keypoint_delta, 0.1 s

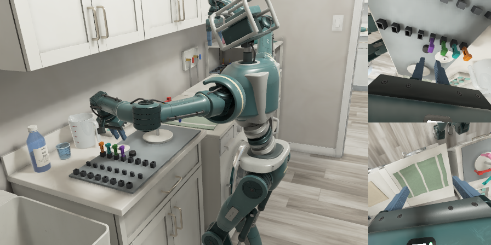R 150 261 1777, 0 100 0, -53 0 -85, 110. L -303 554 1256, 18 90 40, -90 -1 43, 26. Base. Camera 680, -2 37 93, 100 6 0

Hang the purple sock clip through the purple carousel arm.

R500500500 L499510496502500500501500498 B500500500
